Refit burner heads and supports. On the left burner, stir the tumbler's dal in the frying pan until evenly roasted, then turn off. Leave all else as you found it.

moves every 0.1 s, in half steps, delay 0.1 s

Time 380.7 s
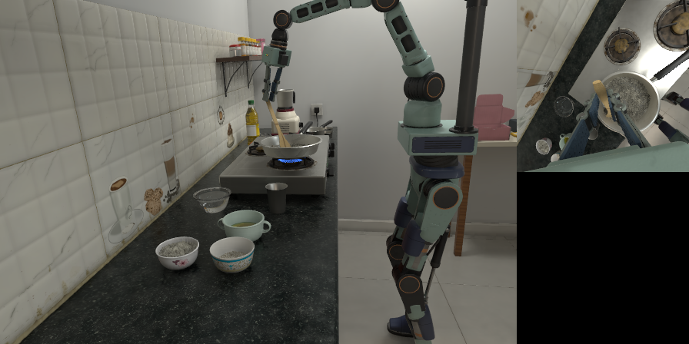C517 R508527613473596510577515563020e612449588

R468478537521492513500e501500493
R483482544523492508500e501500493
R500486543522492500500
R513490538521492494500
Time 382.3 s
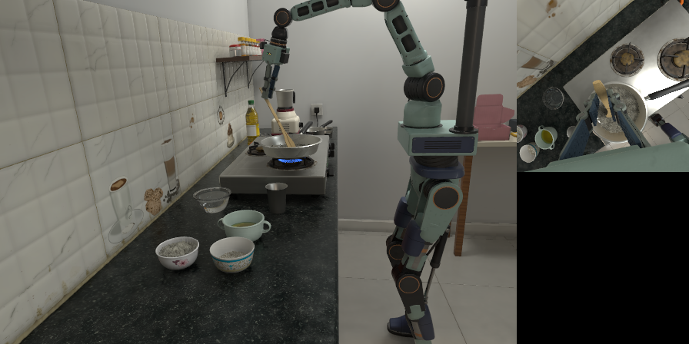C517 R508524615473595514555503583020e613449589

hold
hold
hold
hold
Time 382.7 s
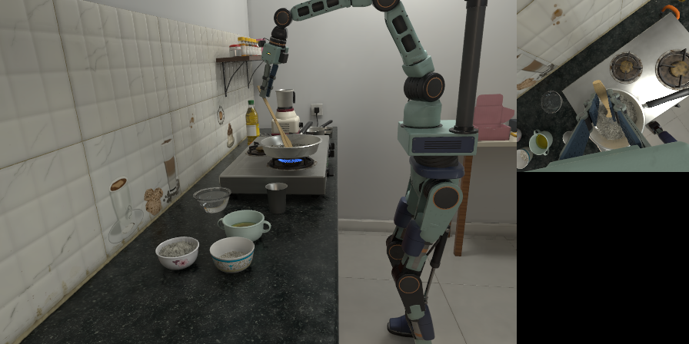C517 R507523618471594518553500585020e613449589

hold
hold
hold
hold
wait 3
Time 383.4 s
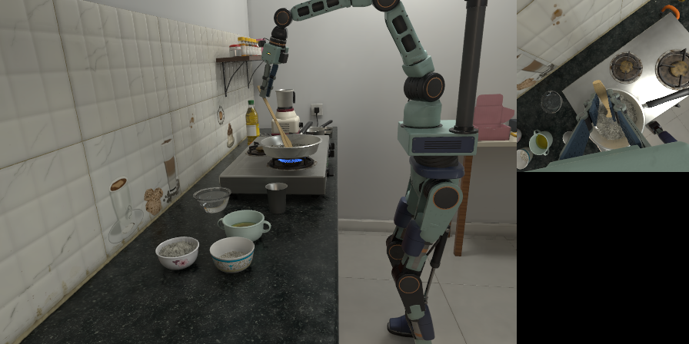C517 R507523618471594518553500585020e613449589

hold
hold
hold
hold
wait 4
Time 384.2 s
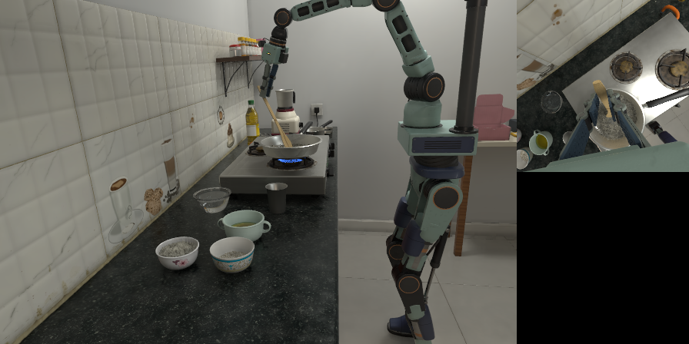C517 R507523618471594518553500585020e613449589

hold
hold
hold
hold
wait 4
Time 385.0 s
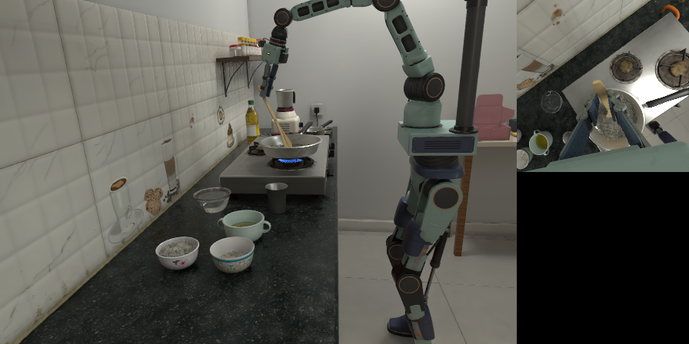C517 R507523618471594518553500585020e613449589

hold
hold
hold
hold
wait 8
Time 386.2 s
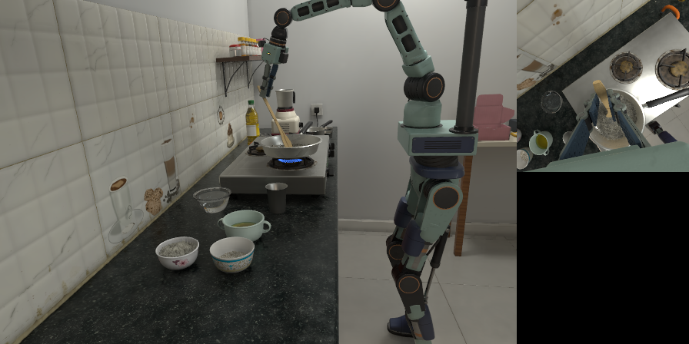C517 R507523618471594518553500585020e613449589

hold
R483496496497504508500
R472494490493508516500
R482502477487510510500e502500495
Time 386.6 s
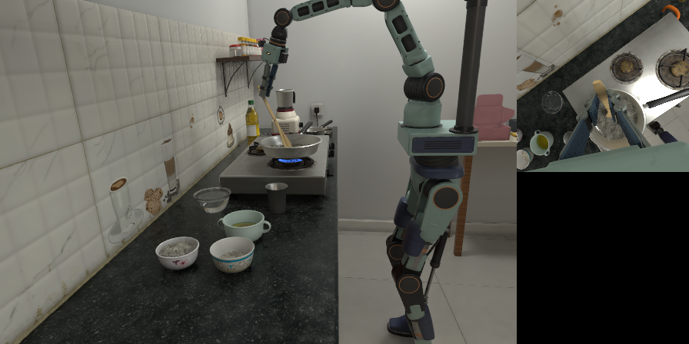C517 R506523618469593517554502584020e613449589

R503510464481510501500
R526520463481508490500
R547524472486508482500
R556522490493508477500
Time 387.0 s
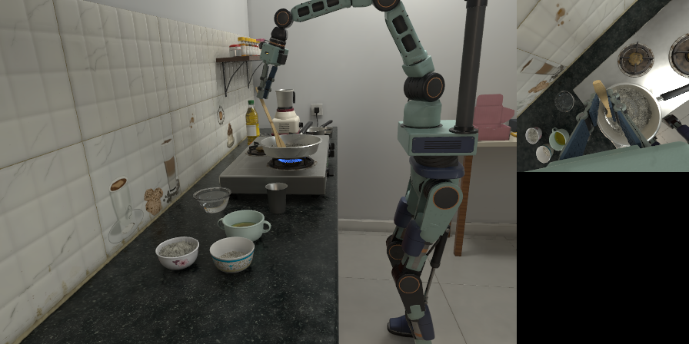C517 R506525612468594509560513579020e613449589

R557518507500508474500
R553510528510508477500
R544502545518506480500
R534494555523508486500
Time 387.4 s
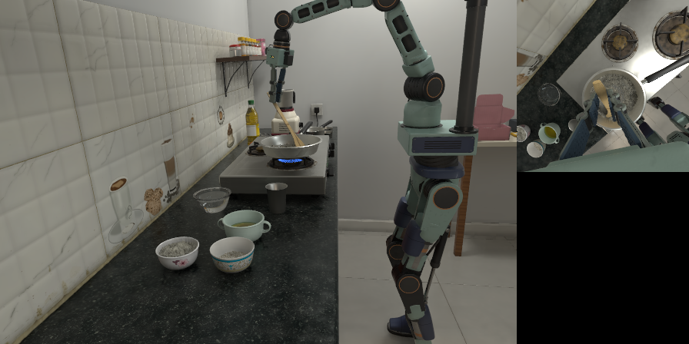C517 R517529613485598510566502575020e613449588

R518488560526508494500e496504484
R501484560526508500500
R486480555525506507500
R475476549521508515500
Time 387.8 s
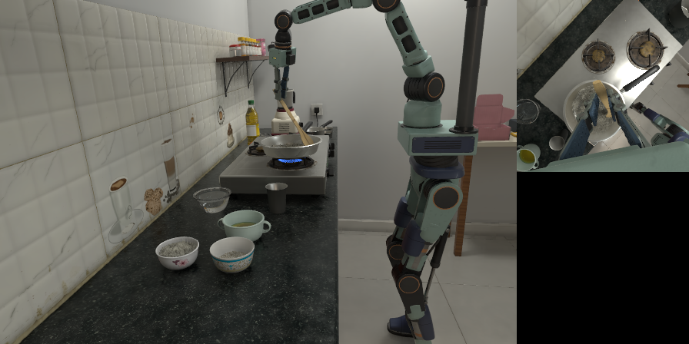C517 R522527625492596527570486570020e612449586

R467476540518508518500
R462480529513508521500
R457484517507506523500
R457488507501506523500
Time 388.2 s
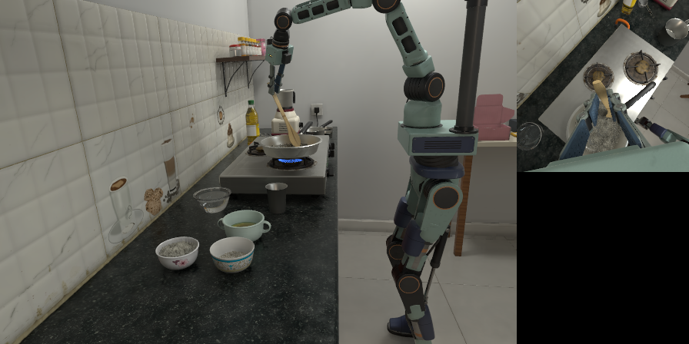C517 R515522634483590540576486564020e612450585

R459492495495508524500
R465498482489508522500
R471502471484508519500
R480506463480508515500
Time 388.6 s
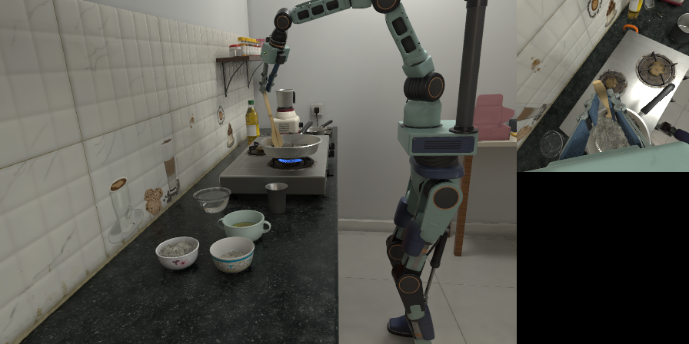C517 R507520633470587539581501559020e612450585

R490512459478508509500
R502516456477506501500e500500500
R514518455477506496500
R527520454477508490500
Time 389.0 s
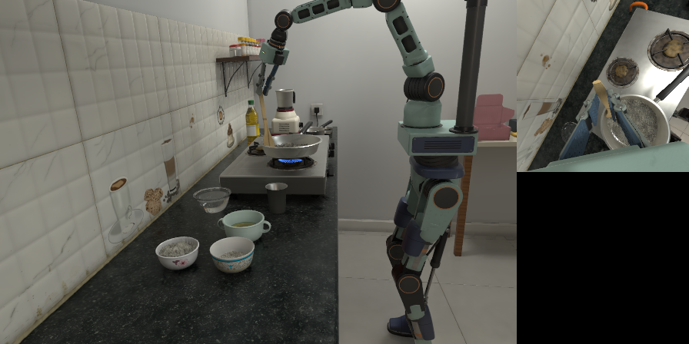C517 R504522625466590527583515553020e613449585

R537522459479508485500
R546520470484508481500
R557518481490508476500
R563514496498508473500
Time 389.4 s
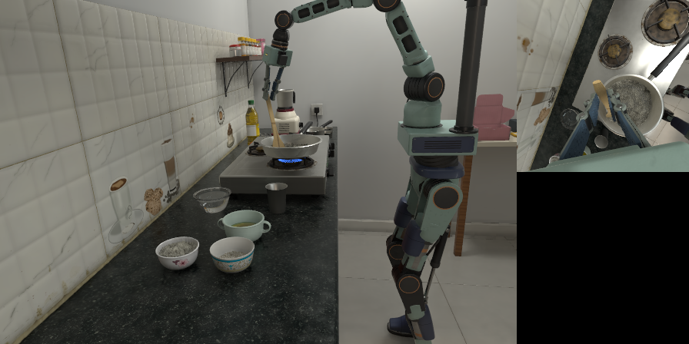C517 R512527616477596515588514546020e613449586

R563508511502508473500
R554500527510506477500
R550492542518508480500
R532484552523508488500
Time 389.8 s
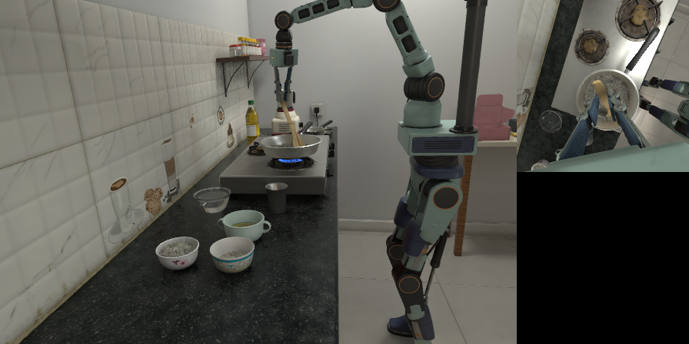C517 R525529618495598517591498541020e613449586

R513478557524508496500
R494476554523508504500e496506484
R478478548522508511500
R467482535518508517500
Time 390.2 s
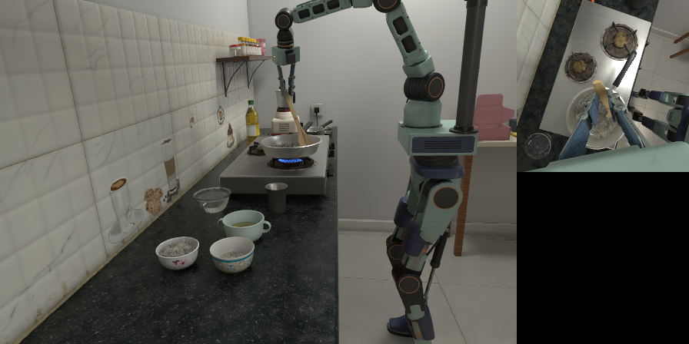C517 R529525630501594533593488533020e612450584

R462486524513508521500
R462492507503508523500
R464498491496508521500
R474506474487508516500
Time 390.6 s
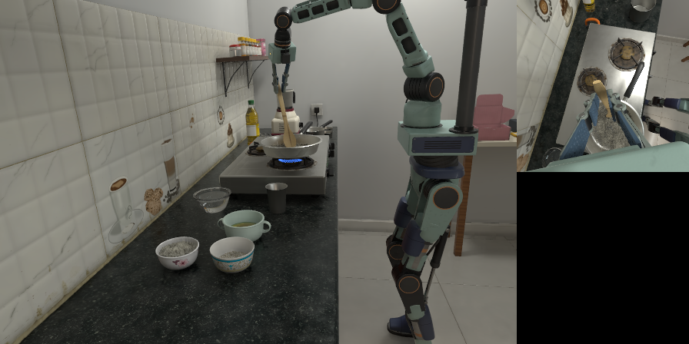C517 R521522635490591541596498527020e612450583

R488514460480508510500
R514516460480510499500
R533514469485510489500
R535504496497510488500
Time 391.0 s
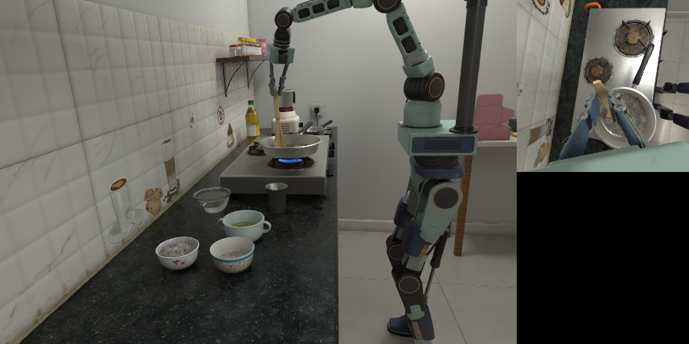C517 R519524628486594531598508519020e613450584

R529494523509508490500
R518492523508506494500
hold
R501498502502500499500
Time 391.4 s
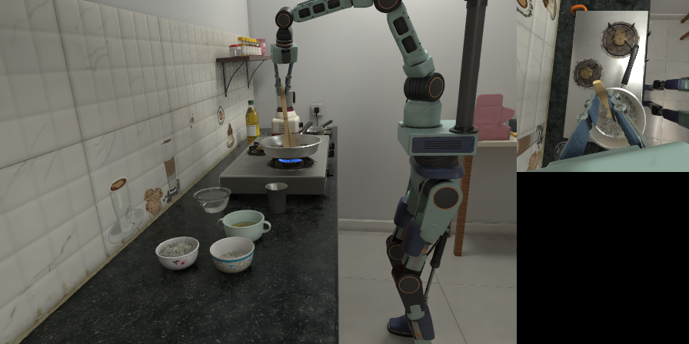C517 R525524630494594533599501514020e613449584

hold
hold
hold
hold
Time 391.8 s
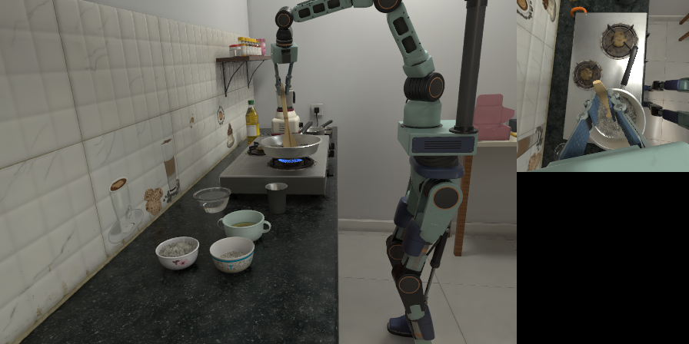C517 R525523630495594534599501514020e613450583

hold
hold
hold
hold
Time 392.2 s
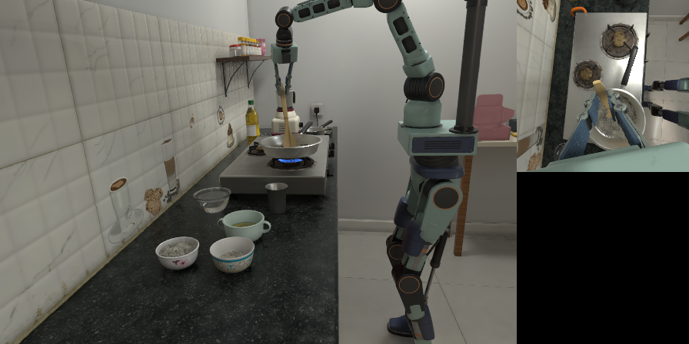C517 R525523630495594534599501514020e613450583

hold
hold
R492508481493504503500
R482514466487508510500
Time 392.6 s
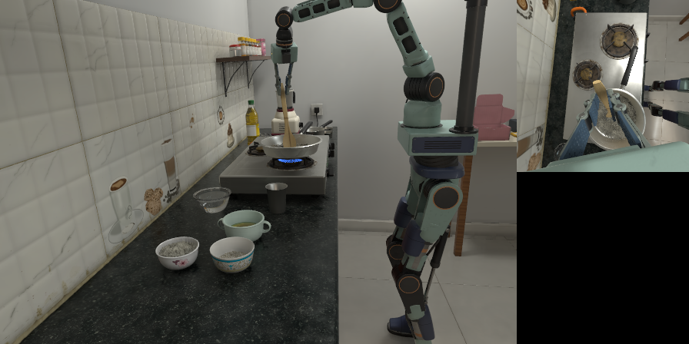C517 R525523630495594534599501514020e613450583

R472508479492510516500e500502494
R467500505501510519500
R475492528511510515500
R488486544517510510500
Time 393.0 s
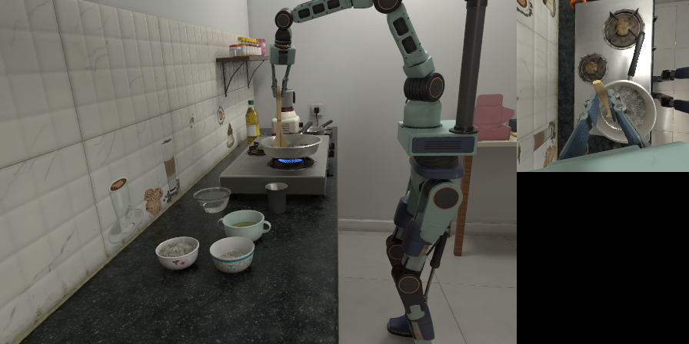C517 R519525626487595530599511507020e613450582

R505482550520510502500
R521484546520510496500
R535486538517512489500
R546490529515512483500
